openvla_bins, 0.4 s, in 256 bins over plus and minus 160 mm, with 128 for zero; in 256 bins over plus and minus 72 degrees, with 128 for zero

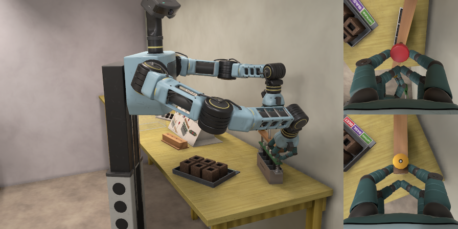R 423 153 1283, 3 66 75, 100 -4 -1, 21, tips 18 -18 130, 19 19 130, -19 5 125, -19 -5 125. L 422 40 1387, 4 97 24, 98 -9 20, 31, tips 19 22 130, 19 -25 131, -19 -6 125, -19 5 125. Base. Camera 622, -4 -97 -24

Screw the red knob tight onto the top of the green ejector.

128 128 128 128 128 128 15 128 128 128 128 128 128 128 128 128 128 128 128 117 127 133 131 214 150 38 128 137 132 128 115 135 128 117 133 128 139 133 128 128 128
